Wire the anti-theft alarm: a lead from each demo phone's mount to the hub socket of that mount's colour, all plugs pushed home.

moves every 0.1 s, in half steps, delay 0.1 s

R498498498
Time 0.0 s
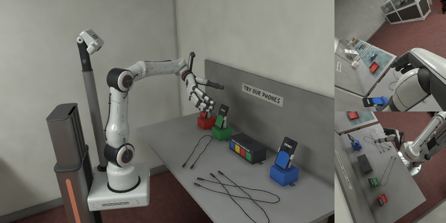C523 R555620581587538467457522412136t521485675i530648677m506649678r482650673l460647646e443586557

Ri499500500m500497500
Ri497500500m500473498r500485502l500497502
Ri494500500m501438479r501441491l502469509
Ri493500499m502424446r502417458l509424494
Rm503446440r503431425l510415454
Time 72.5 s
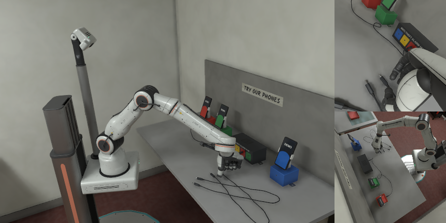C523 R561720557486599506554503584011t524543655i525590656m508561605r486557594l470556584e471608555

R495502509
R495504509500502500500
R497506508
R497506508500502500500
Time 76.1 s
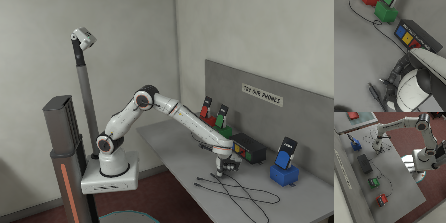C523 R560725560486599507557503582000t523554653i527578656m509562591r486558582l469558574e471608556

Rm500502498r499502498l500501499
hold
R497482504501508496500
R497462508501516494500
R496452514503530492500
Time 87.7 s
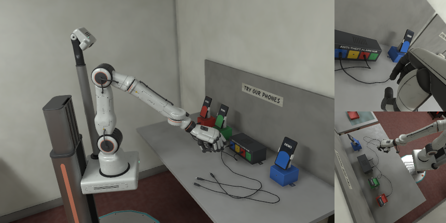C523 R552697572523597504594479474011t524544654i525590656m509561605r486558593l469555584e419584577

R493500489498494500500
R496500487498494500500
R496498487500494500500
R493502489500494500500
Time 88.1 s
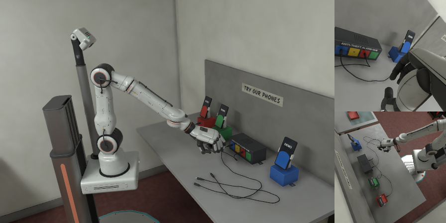C523 R551697569523597504595478479011t524544654i525590656m509561605r486558593l469555584e419584577

R484508482499490504500
R477510463497478508500
R471512446495468507500
R464518435495460509500
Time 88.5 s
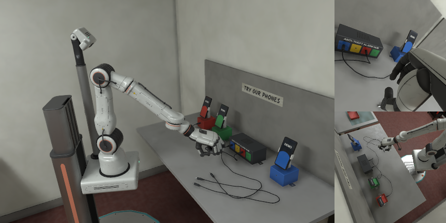C523 R548699564520598505598480491011t524544654i525590656m509561605r486558593l469555584e419584576

R462522433494454511500
R464524435496450514500
R467528441498450516500
R471528448498448516500
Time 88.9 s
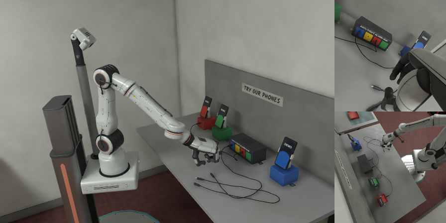C523 R541703551512599506597487522011t524544654i525590656m509561605r486558593l469555584e426585572

R474528454500448516500
R471536458502450516500
R471544460502454518500
R472546470504470517500
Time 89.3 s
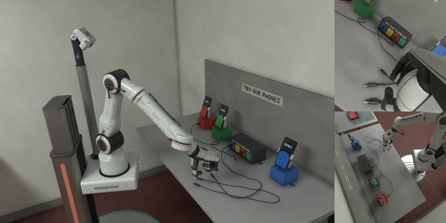C523 R533712540496600507579499561011t524544654i525590656m509561605r486558593l469555584e443591557

R476544485506488513500
R484530496503496506500
R494512499
hold
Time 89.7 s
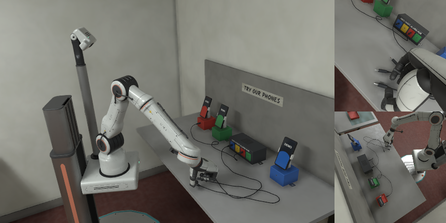C523 R528720537487599509573503569010t524544654i525590656m509561605r486558593l469555584e448595553

hold
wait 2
R499498504
hold
hold
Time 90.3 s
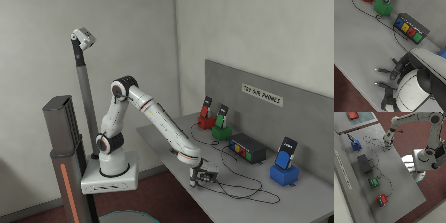C523 R528720537487599509573503568010t524544654i525590656m509561605r486558593l469555584e448594553

hold
R498500502502502500500
R496504503502504500500
R491506505500506500500
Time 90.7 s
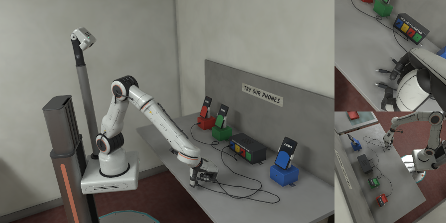C523 R528720538487599510574503567010t524544654i525590656m509561605r486558593l469555584e448594553

R492506503500504500500
R494506503500504500500
R496510503
R496510503500502500500
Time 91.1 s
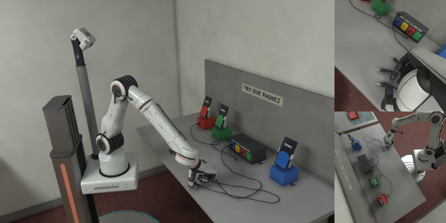C523 R527722538487599510576503565010t524544654i525590656m509561605r486558593l469555584e447594553

R498510502
R498510500
R498510500
R498510502
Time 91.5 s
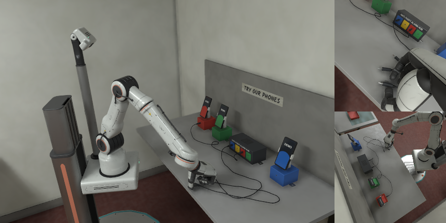C523 R527725538487599511576503565010t524544654i525590656m509561605r486558593l469555584e448595552

R500510502
R498498500
Rt500500501
hold
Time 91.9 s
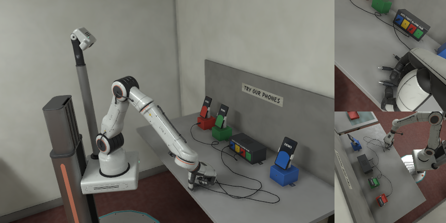C523 R527725538488599511576503565010t524544654i525590656m509562605r486558593l469555584e448595552

R500500502
hold
hold
Rt500502500i500499501
Rt500505500i500495501
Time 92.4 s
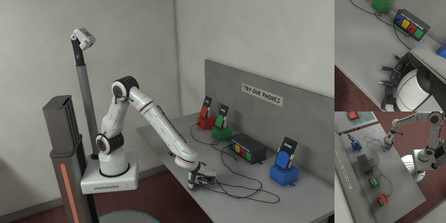C523 R527725538487599510576503565010t524544655i525590656m509562605r486558593l469555584e448595552

R498498502i500495500
Rt500504500i500495500
Ri501494500
Rt500502500
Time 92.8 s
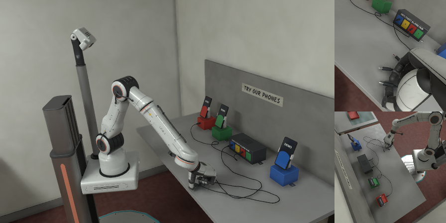C523 R527725539487599510576503565003t524549655i525584657m509562605r486558593l469555584e448595552

Rt500503500i501495500
Rt500504500i500495500
Rt500501499i500498499
Rt501508495i501491494m500500497r500500498l501501498
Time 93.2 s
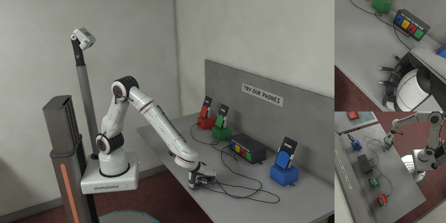C523 R527725539487599511576503565000t524551655i526579658m509562605r486558593l469555584e448595552

Rt502516491i503484490m500499495r500500496l501501496
Rt503520489i504481488r500500496
Ri504482489m500500495r500500496l501501496
Rt502520490i504481489m500500495r500500496l501501497
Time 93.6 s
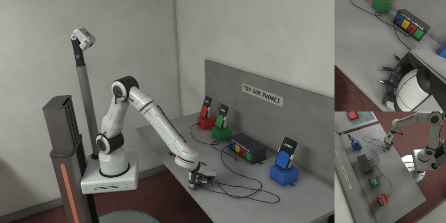C523 R527725539487599510576503565000t525553653i526578656m509561600r486558589l470556580e448595552

R500500500r500501496l501501497
R500502500m500500496r500501496l500501497
Rm500500496r500501496l500501497
hold
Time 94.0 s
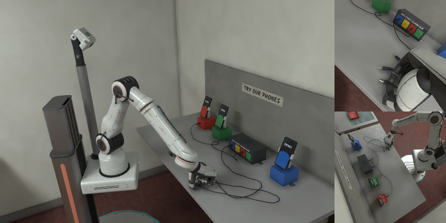C523 R527725538487599510576503565000t525553654i526578656m509561595r486558584l470558576e448595552

Rm500501497r499501497l500501497
hold
Rm500502498r499502498
hold
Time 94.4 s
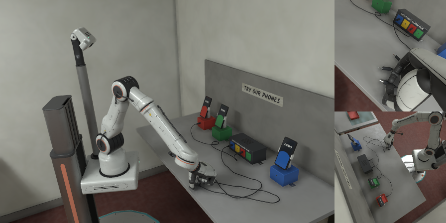C523 R527725538487599510576503565000t525553654i526578656m509562591r486559581l469559573e448595552

R500484502499506496500m500502498r500502498l500501499
R503464504497514492500
R513454512500528486500
R520458517502540484500
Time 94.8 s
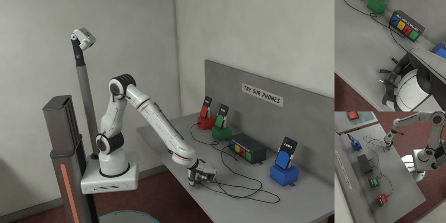C523 R529719540495599511583498556000t525553654i526578656m509564589r486561579l469560572e442591557

R522466519504548486500
R524474519506550489500
R529480522506552489500
R533484526506552489500
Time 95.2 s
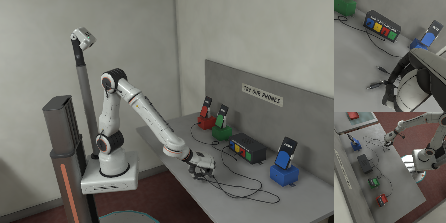C523 R535713544508599514597489521000t525553654i526578656m509564589r486561579l469560572e433587565

R539486529507552493500
R546486532509550495500
R554488537508550497500
R555490542510552499500
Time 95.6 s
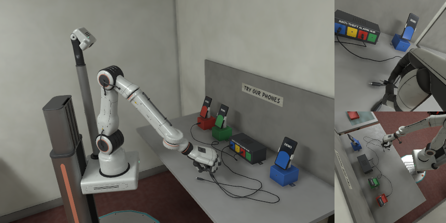C523 R545711551517597516597486482000t525553654i526578656m509564589r486561579l469560572e429586571

R557492542512552502500
R557492540514550504500
R556494538515548508500
R554492535517546508500
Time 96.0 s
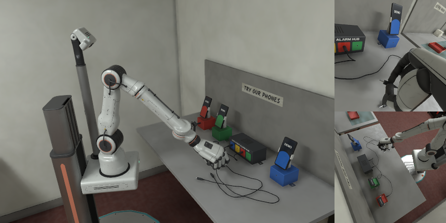C523 R557710560519596519584494446000t525553654i526578656m509564589r486561579l469560572e435587574

R550494533521546511500
R546498530522546513500
R541504528522544513500
R537504523522542513500
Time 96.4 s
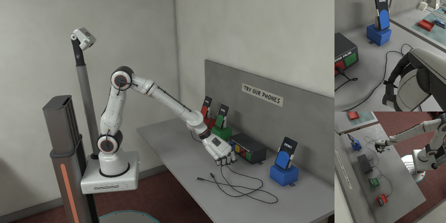C523 R567710568518594528560512421000t525553654i526578656m509564589r486561579l469560572e445590576

R538506521524540513500
R539508523526536514500
R536514521521528511500
R532516518513518508500
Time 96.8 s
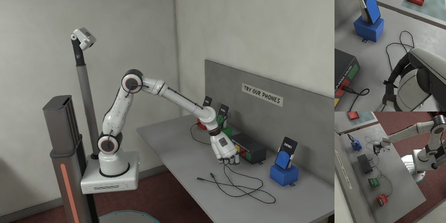C523 R575713574518590540534532412000t525553654i526578656m509564589r486561579l469560572e457595577

R521512511507508505500
hold
R500498500
hold
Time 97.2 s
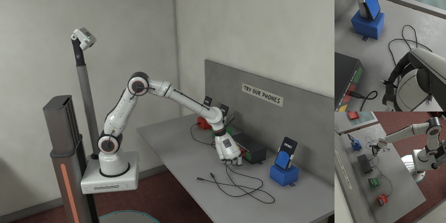C523 R578714575518589542530536412000t525553654i526578656m509564589r486561579l469560572e461597577

hold
R508500503500498502500
R517500506497496506500
R530502514494494513500
R538502517493492519500
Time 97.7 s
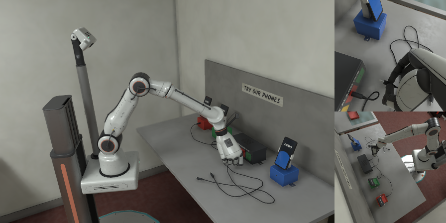C523 R581715576514590541531536412000t525553654i526578656m509564589r486561579l469560572e466601578

R540502519493494519500
R534502517494496513500
R526500514497496508500
R521498509500498502500
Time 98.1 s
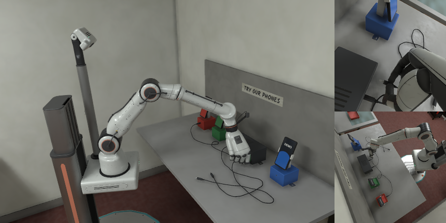C523 R588716581500593537530535411000t525553654i526578656m509564589r486561579l469560572e476610580

R512496504
hold
R498498500
R498498500
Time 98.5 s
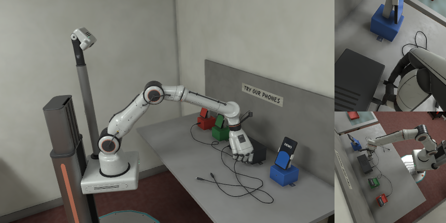C523 R591716581500593537530536412000t525553654i526578656m509564589r486561579l469560572e478611580

hold
hold
R500498500
R504498501
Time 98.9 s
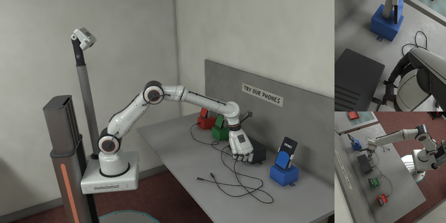C523 R591716582500593537530536412000t525553654i526578656m509564589r486561579l469560572e478611580

R506498503
R508498503
R506498503
R504498503
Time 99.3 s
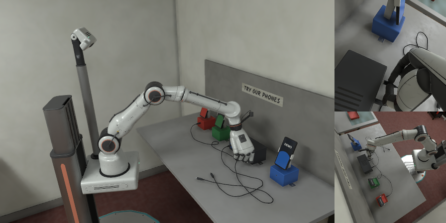C523 R592716582500593537530536412000t525553654i526578656m509564589r486561579l469560572e479612580

hold
hold
hold
R504498503
R509496505
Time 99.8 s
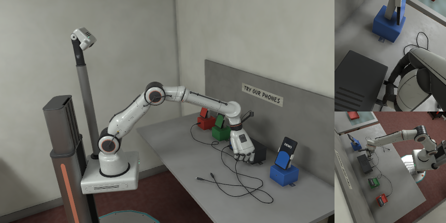C523 R593716582500593537530536412000t525553654i526578656m509564589r486561579l469560572e479613581

R511496506
R511496506
R511496508
R513496508
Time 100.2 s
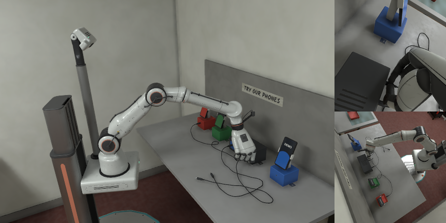C523 R594716583500593537530536412000t523553654i526578656m509564589r486561579l469560572e481614581

R515496508
R515496508
R513494508
hold
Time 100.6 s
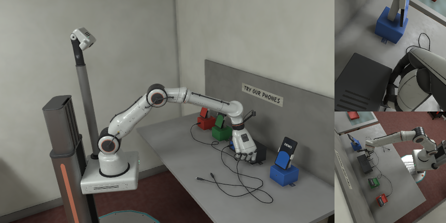C523 R595716584500593537530536411000t522553654i526578657m509564589r486561579l469560572e482615581

hold
R505496505
R502496502500500500500
R496496499
R492496499
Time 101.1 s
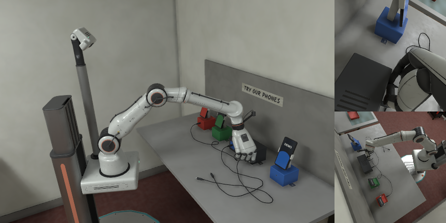C523 R595716584500593537529536411000t523553654i526578656m509564589r486561579l469560572e481615581

hold
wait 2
R498496500t501510495i502490494
R500496502t499500500i500499500
Rt500499500i500501500
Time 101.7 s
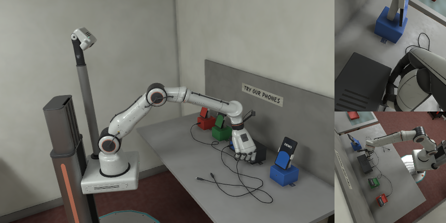C523 R595716584500593537530536411000t524553654i526578657m509564589r486561579l469560572e481614581

R496498499t500498500i500501500
Rt500498499i500501499
R494498497t500497499i500502499
R490498497t500492500i499510499m500498506r500498505l501498504
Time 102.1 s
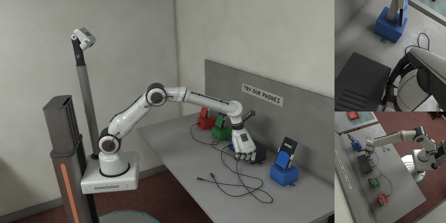C523 R595716584500593537530536411001t524551654i526581657m509564589r486561579l469560572e480614581

R487494492t501494501i499511500m500497510l500499505
R488478484498498500500i499506500m500497511r500497510l501496506
R489456476498492498500m499500509l501498507
R469444460494476497500i500499500m499501506r500500505l500500504
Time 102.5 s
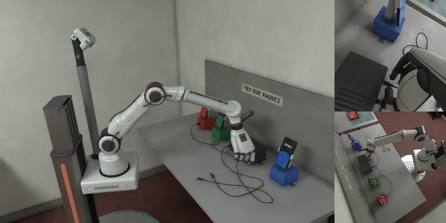C523 R593712581500593537531535412010t525544655i525590656m509561600r486558588l469557578e477611580

R447446445491460495500m500500503r500500503l500501504
R435462441489450492500m500500502r500500503l500500502
R432482449489448491500
R428496452489448491500m500501501r500499502l501499501
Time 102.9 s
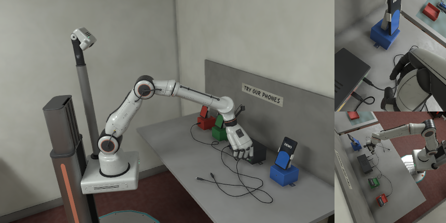C523 R581704570494595530559527424010t525544655i525590656m509561604r486558592l469557583e462598575

R426502452491450491500l501499501
R431508457493454491500r500500501l501499501
R440512464495460489500m500500501
R449512471495466491500
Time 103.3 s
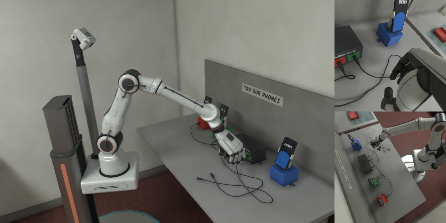C523 R567705560492597521584518449011t525544655i525590656m509562605r486557594l470555584e448591572

R457512476497472494500
R464512481499476496500
R468512482499478496500
R472510484499478494500
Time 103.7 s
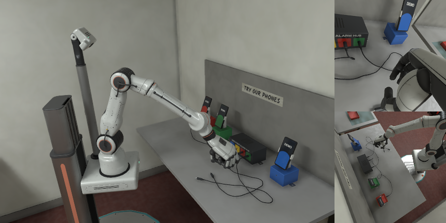C523 R558708555493598518594512468010t525544655i525590656m509562605r486557594l470555584e442589570

R474510486499480494500
R475512491499480496500
R477512493499480496500
R479514493501480496500
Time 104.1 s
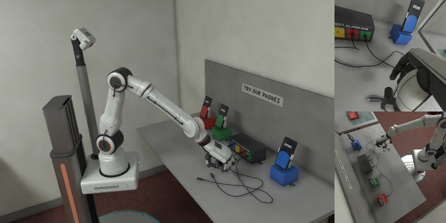C523 R553711552495599516598508483010t525544655i525590656m509562605r486557594l470555584e440588569

R477518493501480496500
R478524495501482496500
R480526499501484496500
R481530504501488496500
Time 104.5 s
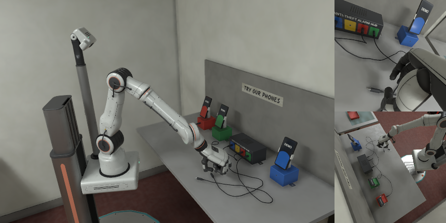C523 R549715551496599515600504497010t525544655i525590656m509562605r486557594l470555584e441589567

R487528508500492498500
R491520507
hold
hold
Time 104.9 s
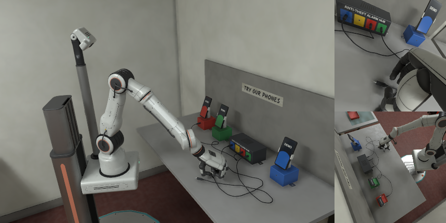C523 R547720552497599515600503502010t525544655i525590656m509562605r486557594l470555584e442589566

hold
R500498502
R499500508500502500500
R499502510500504500500
R498502512500504500500
